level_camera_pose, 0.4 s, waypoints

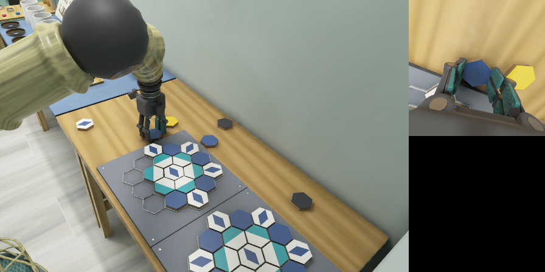R -141 663 811, 0 100 0, 69 0 72, 55. Base. Camera 1488, 4 64 77, 100 -6 0
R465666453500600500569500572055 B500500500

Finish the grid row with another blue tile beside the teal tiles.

R464657448500600500577500564053
